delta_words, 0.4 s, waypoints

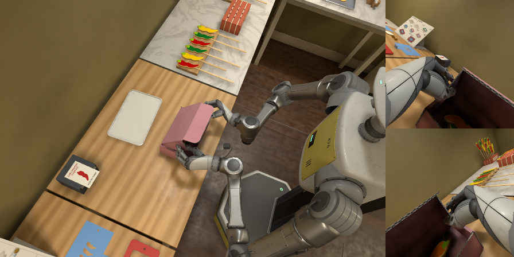R 149 1021 651, -92 39 -6, -13 -14 98, 10, tips 17 39 135, 27 70 139, 7 62 137, -11 54 131. L 65 1018 465, -55 39 74, 83 14 54, 9, tips 17 -40 134, 27 -69 138, 6 -62 136, -12 -55 131. Base. Camera 1145, 9 87 48, 99 -11 0

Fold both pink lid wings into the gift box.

R right 7 down 12 away 6 tipaway 1 ccw 2 tipleft 1 close 10t502508498i497483495m499497499r500501500 L left 1 down 13 near 10 cw 2 tipleft 1 close 9t500495499i498514497m500504499r500500500 B500500500
